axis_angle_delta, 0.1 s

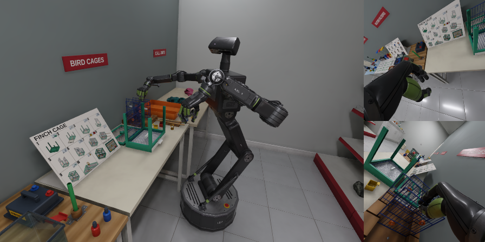R 556 -408 195, 29 30 -91, 44 80 40, 0, tips 15 39 124, 25 51 126, 6 51 124, -10 40 64, -21 39 57. L 374 408 355, -1 1 -100, -100 0 1, 23, tips 15 -28 124, 23 -65 126, 6 -66 125, -10 -40 66, -21 -38 59. Base. Camera 607 1142 691, -24 -88 -41, -97 24 5

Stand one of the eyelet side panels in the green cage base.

right position: 0.0 0.0 0.0; rotation: 0.73 -0.52 0.45 0.1; gripper: 0.1; thumb: 0.1 0.8 -0.2; index: -0.2 -0.5 -0.2; middle: 0.0 -0.1 0.0; ring: 0.0 0.0 -0.3; little: 0.1 0.1 -0.2
left position: 0.0 0.0 0.0; thumb: 0.0 0.0 0.0; middle: 0.0 -0.1 0.0; ring: 0.0 0.0 0.0; little: 0.0 0.0 0.0
base: 0.0 0.0 0.0
